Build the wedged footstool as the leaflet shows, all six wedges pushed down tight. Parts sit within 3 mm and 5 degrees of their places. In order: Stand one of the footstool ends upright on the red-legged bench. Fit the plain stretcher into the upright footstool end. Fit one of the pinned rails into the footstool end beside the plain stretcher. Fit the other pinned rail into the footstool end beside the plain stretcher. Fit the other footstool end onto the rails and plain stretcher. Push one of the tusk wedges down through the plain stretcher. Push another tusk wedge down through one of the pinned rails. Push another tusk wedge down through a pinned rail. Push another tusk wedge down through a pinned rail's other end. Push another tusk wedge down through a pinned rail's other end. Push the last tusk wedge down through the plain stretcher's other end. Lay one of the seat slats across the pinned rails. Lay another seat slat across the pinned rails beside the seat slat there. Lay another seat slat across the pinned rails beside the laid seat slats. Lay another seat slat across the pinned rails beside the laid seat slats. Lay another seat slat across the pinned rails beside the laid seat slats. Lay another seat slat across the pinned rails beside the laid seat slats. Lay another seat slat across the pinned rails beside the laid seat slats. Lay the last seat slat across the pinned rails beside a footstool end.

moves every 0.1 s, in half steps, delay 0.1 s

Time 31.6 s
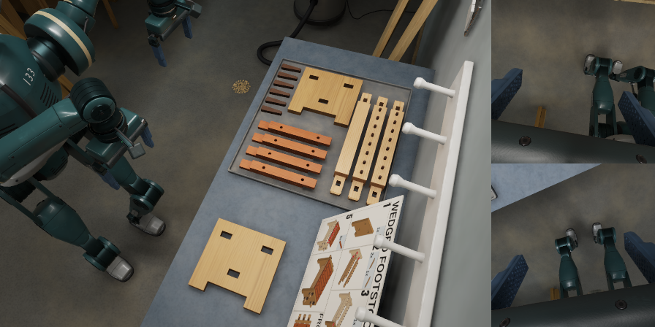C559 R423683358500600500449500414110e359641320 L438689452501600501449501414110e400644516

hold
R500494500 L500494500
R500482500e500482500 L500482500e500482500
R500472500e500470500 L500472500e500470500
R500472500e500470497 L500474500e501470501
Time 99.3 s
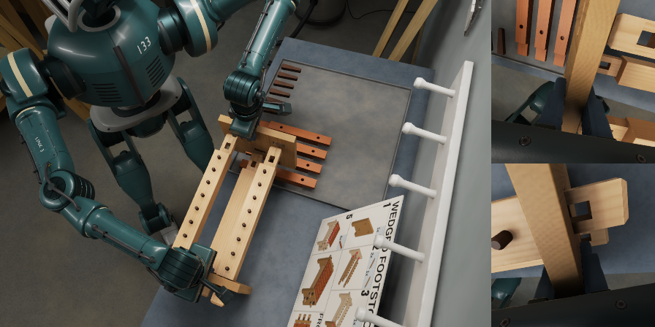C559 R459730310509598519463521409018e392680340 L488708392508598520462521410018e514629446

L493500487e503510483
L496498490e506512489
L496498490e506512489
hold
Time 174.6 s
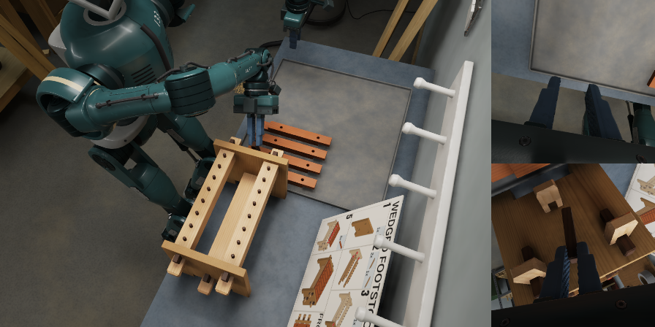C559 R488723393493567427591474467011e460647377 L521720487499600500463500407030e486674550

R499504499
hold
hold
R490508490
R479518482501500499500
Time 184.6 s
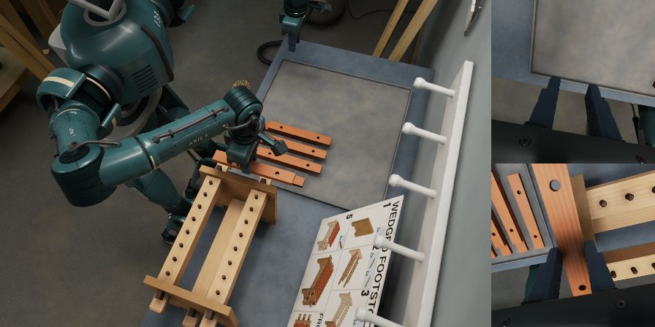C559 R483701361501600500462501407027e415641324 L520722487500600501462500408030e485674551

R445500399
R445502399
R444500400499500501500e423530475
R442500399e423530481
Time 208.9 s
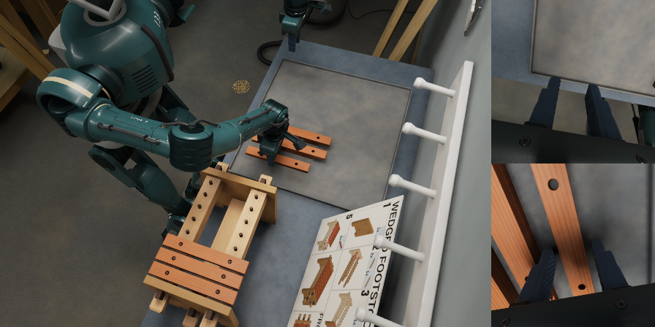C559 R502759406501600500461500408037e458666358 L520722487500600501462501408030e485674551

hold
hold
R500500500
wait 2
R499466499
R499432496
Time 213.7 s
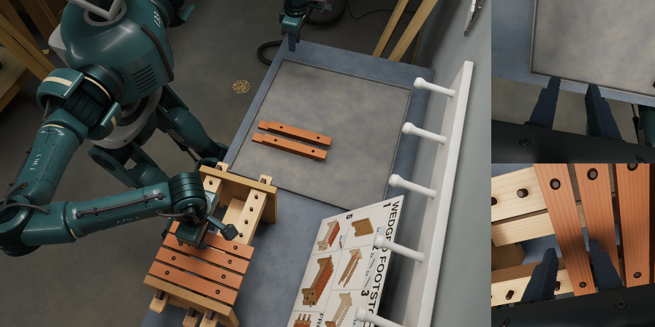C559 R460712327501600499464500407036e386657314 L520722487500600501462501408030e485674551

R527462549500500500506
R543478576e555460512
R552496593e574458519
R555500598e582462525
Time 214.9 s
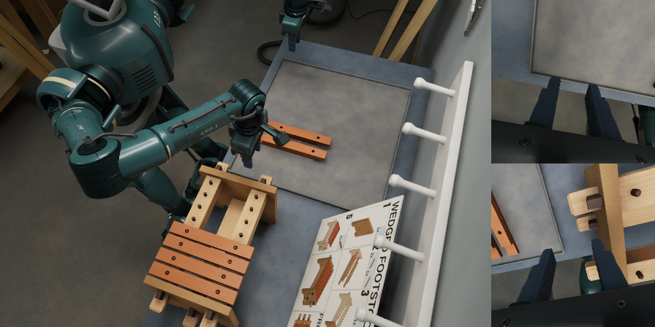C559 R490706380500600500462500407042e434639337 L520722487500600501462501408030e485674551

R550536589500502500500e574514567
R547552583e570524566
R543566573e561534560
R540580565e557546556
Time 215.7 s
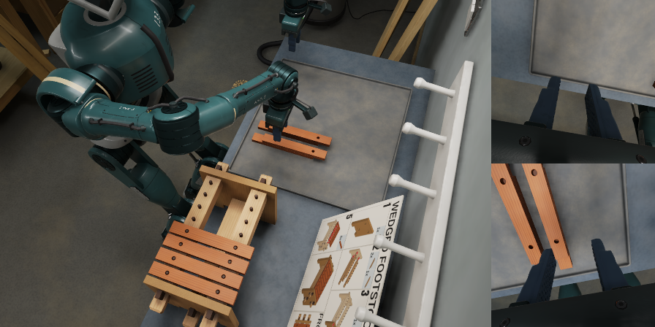C559 R508733411500600500461500408042e459655363 L520722487500600501462501408030e485674551

R521552529
R510524513
hold
hold
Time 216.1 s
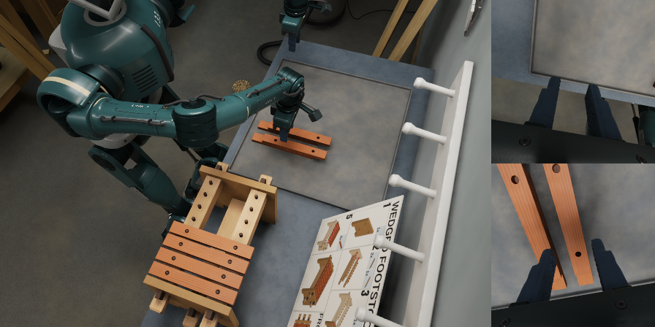C559 R511742416500600500461500408042e461660368 L520722487500600501462501408030e485674551

hold
hold
R508524497
R517546494
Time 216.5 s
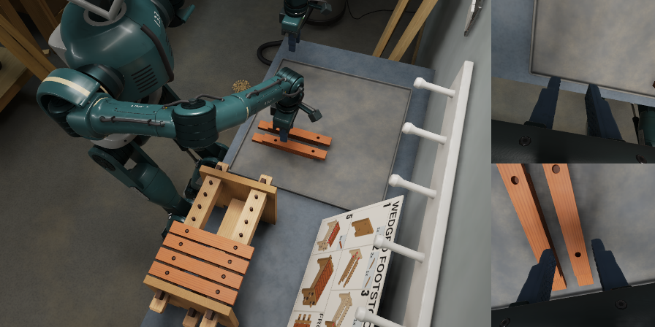C559 R512743416501600500461500408042e461661368 L520722487500600501462501408030e485674551

R517556494
R514548494
R506538497
R503530500
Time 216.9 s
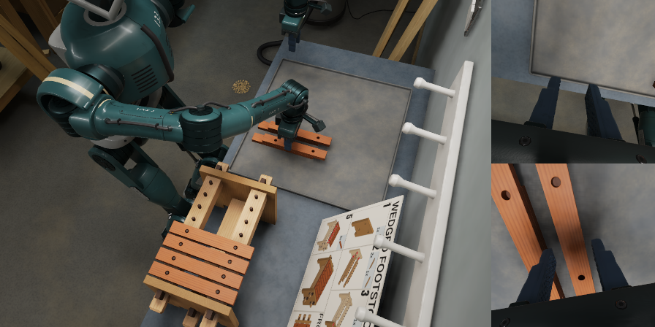C559 R515753415500600500461500408042e463669370 L520722487500600501462501408030e485674551

R500518500
hold
hold
R500500500501500501460
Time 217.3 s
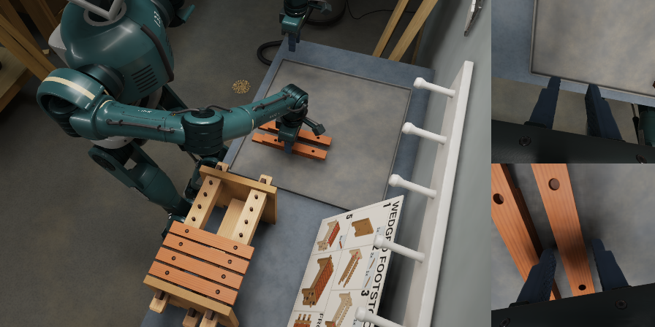C559 R515756415500600500461500408042e463670370 L520722487500600501462501408030e485674551

R500500500501500501460
R500500500500500500460
R500500500500498500467
hold
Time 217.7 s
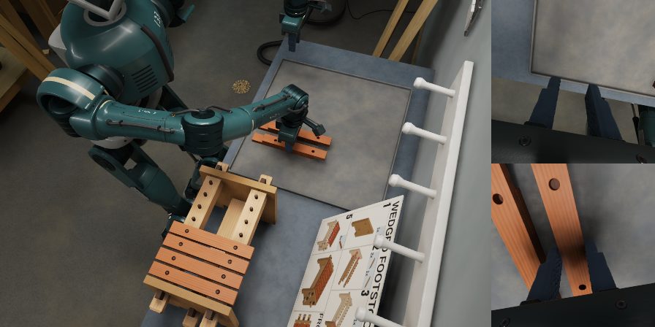C559 R515756415500600500462500408027e463671370 L520722487500600501462501408030e485674551

R500500500500500500500
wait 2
R499464496e497470494
R494426492e490444482
R484404476e481430465
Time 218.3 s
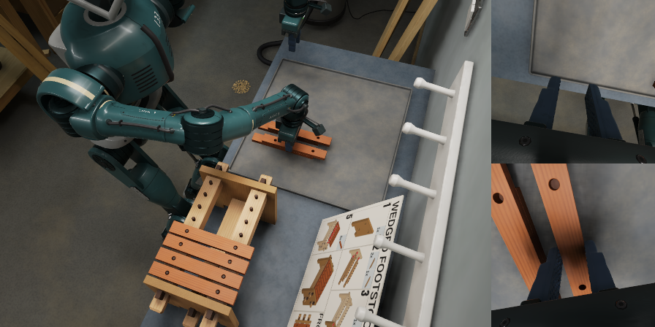C559 R515751414500600500462500408027e462665368 L521722487500600501462500408030e485674551

R474404461
R470402451
R464402448
R463404447499498501500e454440447
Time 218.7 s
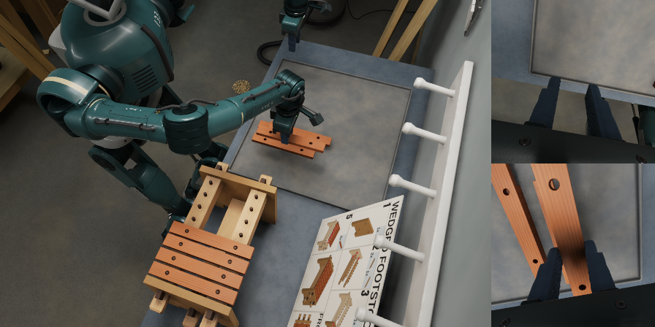C559 R509731406500600500462501408027e455652357 L520722487500600501462500408030e485674551

R464406445e450444451
R461414440e443452447
R454424430e437462441
R447440420e429472436
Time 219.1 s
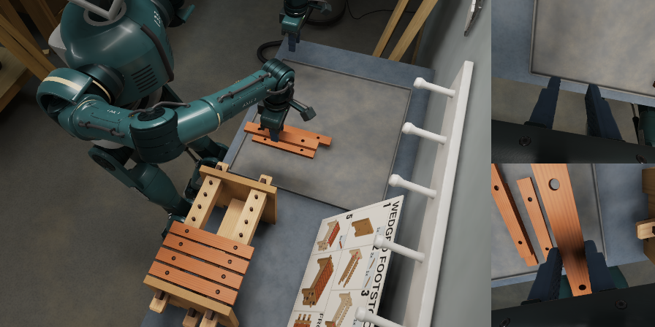C559 R501712394500600500463500407027e443641345 L520722487500600501462500408030e485674551

R443458413e423484433
R441478406e420496433
R441490403499498501500e419506434
R437498402e413514437
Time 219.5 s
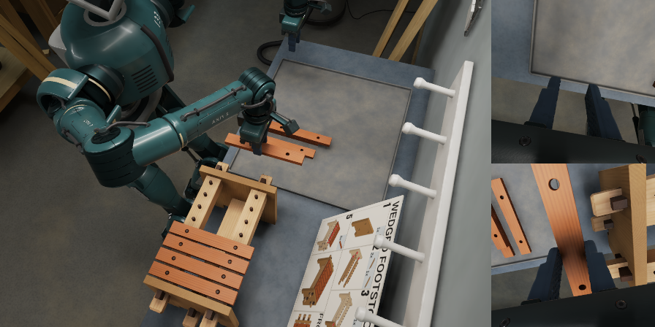C559 R489704376500600500463500407027e426640331 L520722487500600500462500408030e485674551

R437500402e412518444
R438502403e409522450
R438500403e410526457
R438502403e411532463
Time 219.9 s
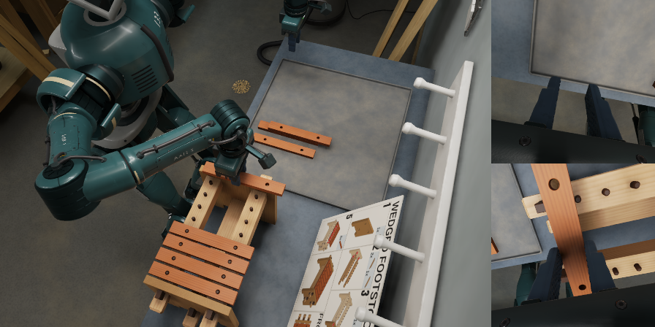C559 R476704355500600500464500407027e407644320 L520722487500600500462500408030e485674551

R440504407e415538470
R451516421e433536479
R467526439e452530486
R483522466499498501500
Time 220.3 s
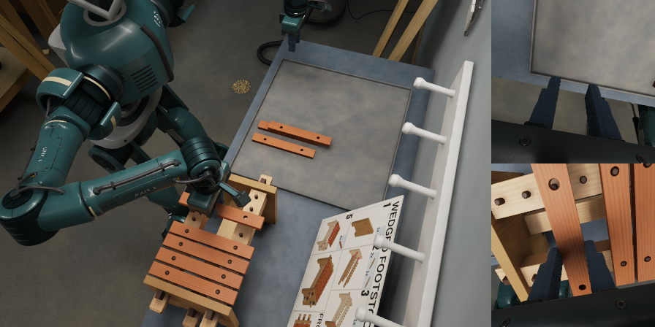C559 R465706339500600500464501407027e394650315 L520722487500600501462500408030e485674551

hold
hold
hold
hold
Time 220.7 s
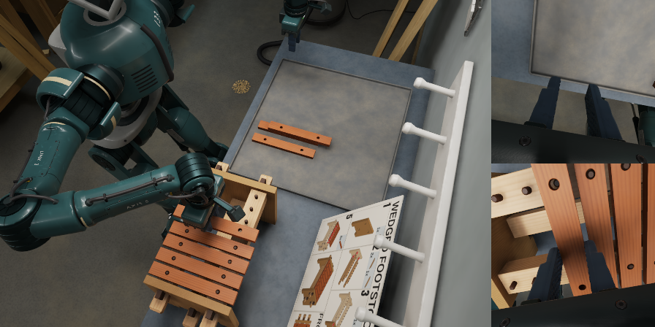C559 R463708335500600500464500407027e391653315 L520722487500600501462501408030e485674551

R500508500501502501500
R500518500
R500522500
R500518500
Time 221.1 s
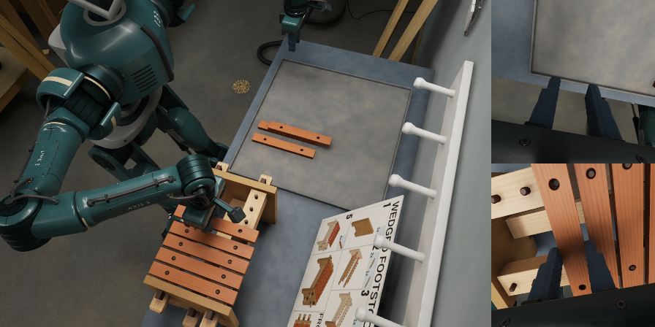C559 R463711335499600500464500407027e392654314 L520722487500600501462501408030e485674551

R500510500
hold
hold
hold
R500500500500500500510
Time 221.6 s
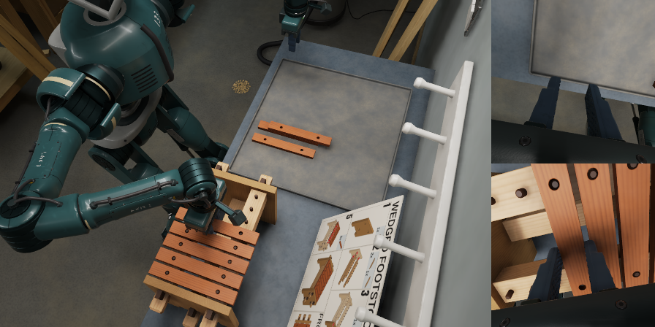C559 R463713335499600500464500407027e392654314 L520722487500600501462501408030e485674551

R500500500500500500509
hold
hold
R506488511
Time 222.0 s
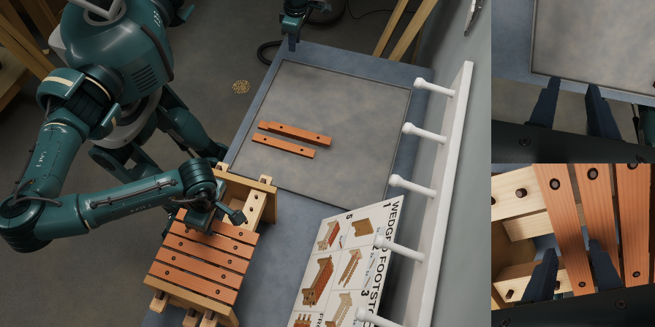C559 R463713335499600500464500407036e392654314 L520722487500600501462501408030e485674551

R514468528
R527462555500502500506
R539478583e560460519
R546494601e577460528
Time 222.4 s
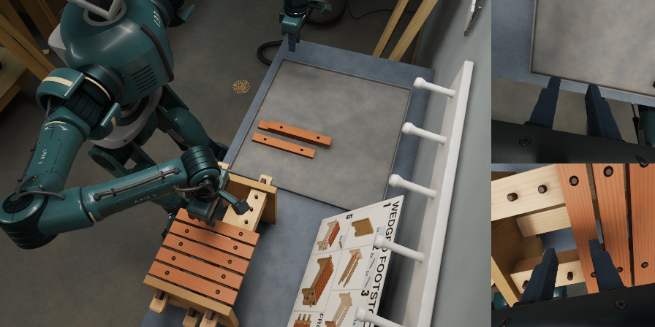C559 R467707343499600500463500407042e400648317 L520722487500600501462501408030e485674551

R550498606501500499500e584464535
R549500604e584470540
R549498604e587474546
R548500606499502499500e587476554
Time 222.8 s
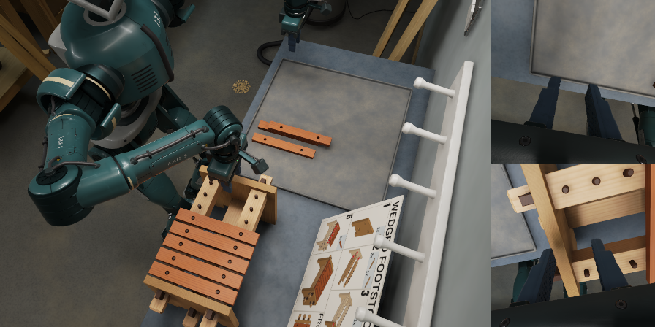C559 R476707362499600500463500407042e414643323 L520722487500600501462501408030e485674551

R550500606e585480561
R548508606e583488564
R549518604e580498567
R546538596501500499500e576510566
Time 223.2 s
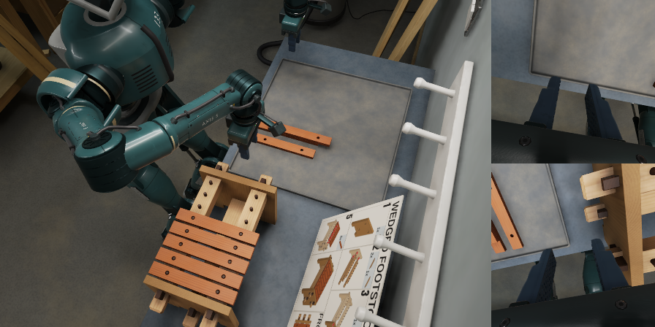C559 R486707384500600499462499408042e432639336 L520722487500600501462501408030e485674551

R542558589e571522564
R536574577e564532560
R532586565e557544553
R529594559e553552552
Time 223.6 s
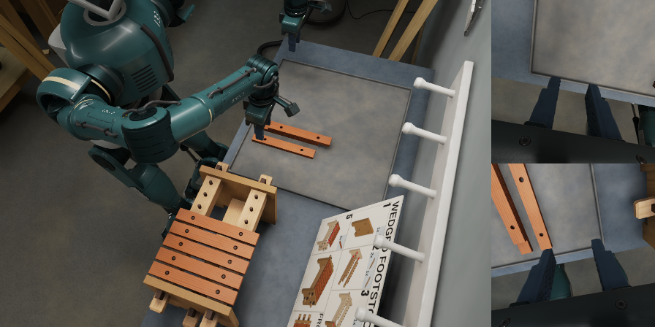C559 R495718403500600499461499408042e447643350 L520722487500600501462501408030e485674551

R529598556501500499500e550558555
R526592553e542554555
R522582546
R517558531
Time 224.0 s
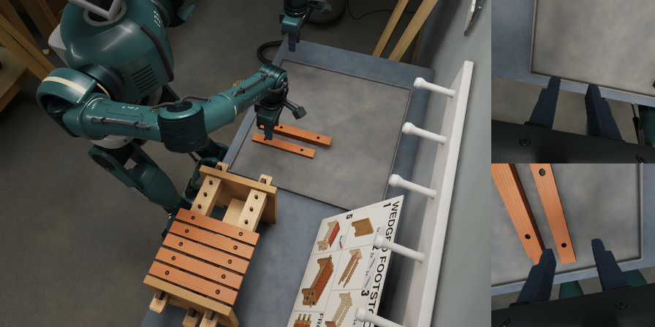C559 R502739417500600500461500408042e459657364 L520722487500600501462501408030e485675551

R509528514
hold
hold
hold
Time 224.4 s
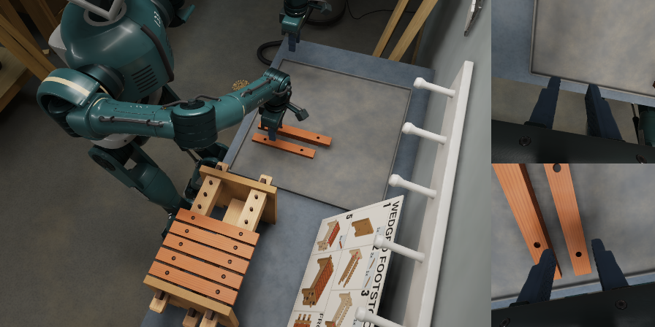C559 R503745420500600500462500408042e461659367 L520722487500600501462501408030e485674551

hold
R510522496
R515544493
R515552493
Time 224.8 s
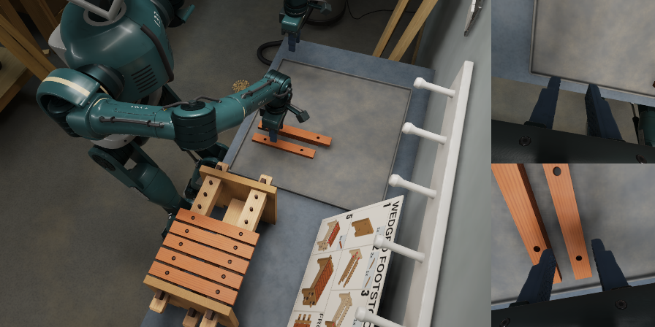C559 R505749419500600500462500408042e461663367 L520722487500600501462501408030e485674551

R514546494
R507540496
R501532499e504514510
R500518500
